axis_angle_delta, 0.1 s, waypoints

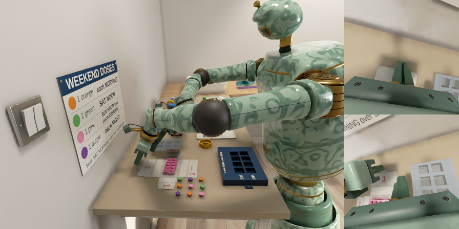R 615 17 865, 62 18 -76, 9 -98 -16, 0. L 678 108 832, 46 -8 -88, -3 -100 8, 3. Base. Camera 434 831 1283, 12 -93 -34, -99 -10 -8

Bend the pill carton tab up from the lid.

right position: 1.0 3.5 -0.6; rotation: -0.10 -0.45 -0.89 3.4
left position: 0.6 -0.1 0.1; rotation: -0.43 0.90 0.00 10.6; gripper: 0.0
base: 0.0 0.1 0.1
